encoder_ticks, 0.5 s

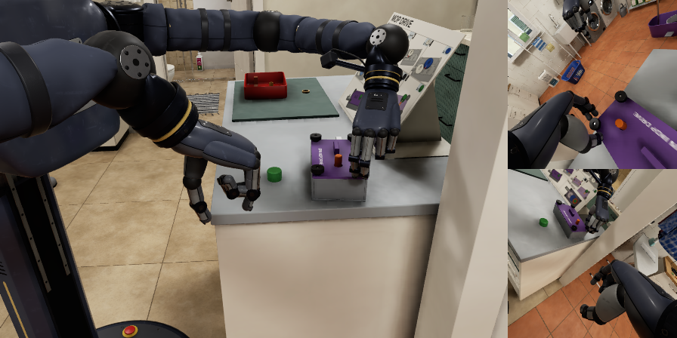R joints 99 54 -95 127 77 -56 32, 452 -107 1006, 0 0 -100, 69 72 0, 27, tips 15 17 124, 15 75 125, 6 43 74, -10 41 66, -21 39 59. L joints 83 41 -83 73 116 -72 -63, 590 176 950, 0 1 -100, 0 100 1, 30, tips 15 -24 124, 24 -69 126, 7 -69 125, -10 -42 58, -22 -41 53. Torso joints 675. Base. Camera 656 -509 1286, -34 83 -45, 93 36 -4
3178,2667,963,3492,2922,1413,2413,27,15,17,124,15,75,125,6,43,74,-10,41,66,-21,39,59,2989,2513,1105,2881,3369,1227,1333,30,15,-24,124,24,-69,126,7,-69,125,-10,-42,58,-22,-41,53,675,0,0,2048

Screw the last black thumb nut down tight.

3177,2666,962,3493,2920,1413,2415,27,15,18,124,15,75,125,6,43,73,-10,41,66,-21,38,59,3091,2622,937,3157,3026,1517,2128,32,15,-23,124,24,-70,126,7,-70,125,-10,-41,65,-21,-39,58,675,0,0,2048
